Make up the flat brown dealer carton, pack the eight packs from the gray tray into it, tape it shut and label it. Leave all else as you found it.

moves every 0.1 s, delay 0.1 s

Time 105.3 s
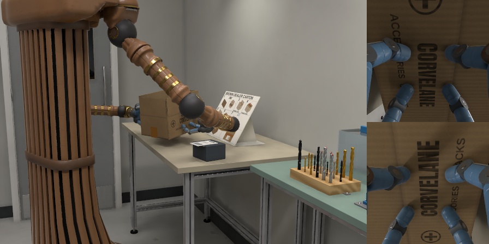C509 R506586778422500563458575448072t500454679i546500679m499545679r456500679e508551650 L459586816578500437541425551070t500545679i545500679m500455679r455501679e310566820

R495527502498500502500e498508516 L502527495
R497524501499500501500 L501524496499500500500i500501500
R503512496r498499501 L494512502t500499499r498500500
R509499492i499500500 L488499508
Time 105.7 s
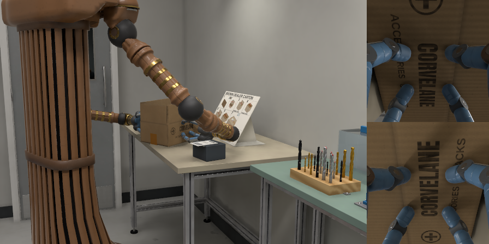C509 R506597778422499563456571445071t500455679i546500679m500545679r456501679e507554656 L458598816578500437544429555070t500545679i545500679m500455679r455500679e313569817

R509496492r500499500 L489496507r500500499
Rr501500499 L495498502t500500501i500499500r501500500
hold
hold
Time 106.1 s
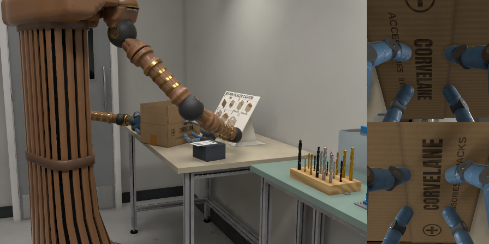C509 R509597776422500563456571445071t500455679i545500679m500545679r455500679e508553655 L455597818578500437544429555070t500544678i545501679m500455679r454500679e311568817

hold
hold
R503484494504499494500t500495500i505500500m500505500r494500500 L490485505505500499500t500505500i505500500m500495500r496500500
R507469490508499487500t500489500i511500500m500511500r489500500 L482471511510501498500t500511500i510500500m500490500r490500500
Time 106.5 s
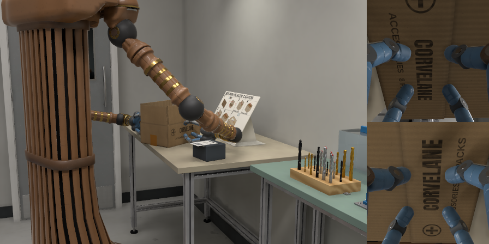C509 R509597776422500563456571445071t500455679i545500679m500545679r455500679e508553655 L455597819578500437544429555070t500544679i545500679m500455679r455500679e311568817

R507467488511499481500t500485500i516500500m500515500r484500500e507485478 L478470515514502498500t500513500i513500500m500487500r487500500
R504473489514498478500t500483500i517500500m500517500r483500500e506486481 L478476514517504497500
R503477490516496475500t500483500i518500500m500518500r482500500 L478480515519505495500
R503479490517495473500t500486500i515500500m500516500r484500500 L478483515521505495500e485479517
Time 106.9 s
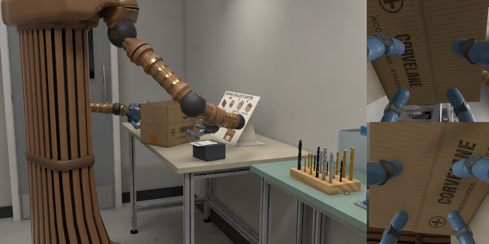C509 R512585771422511562478588457102t500439679i560500679m500560679r440500679e509548646 L447586824576511436543418538095t500557679i557500679m500443679r443500679e302560823

R502480490518493473500r490500500 L478484515521506495500
R502480489518492473500 L478484515521507495500
R501480490517491473500 L478484514521508496500
R502480490517490474500t500499500e504489490 L478484514520508496500
